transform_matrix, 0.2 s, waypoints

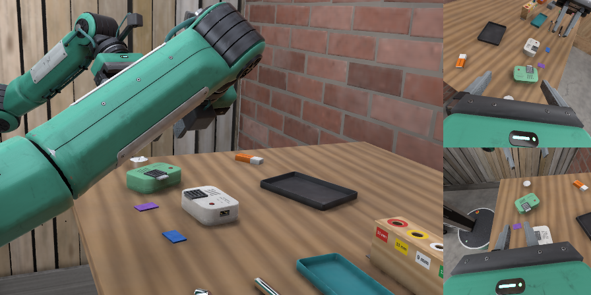R 640 -181 993, -18 71 -68, 97 26 1, 30. L 645 67 987, 38 -69 -62, -86 -51 3, 110. Camera 491 -905 1171, 30 92 -26, 95 -30 4
right matrix: -0.180 0.967 -0.181 0.640 0.652 0.255 0.714 -0.181 0.736 0.011 -0.677 0.993; gripper: 0.030
left matrix: 0.336 -0.862 0.380 0.645 -0.523 -0.506 -0.686 0.067 0.783 0.032 -0.621 0.987; gripper: 0.110

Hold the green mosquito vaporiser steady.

right matrix: -0.366 0.883 -0.295 0.677 0.682 0.470 0.560 -0.131 0.633 0.003 -0.774 0.969
left matrix: 0.374 -0.847 0.377 0.650 -0.566 -0.531 -0.631 0.007 0.735 0.022 -0.678 0.960
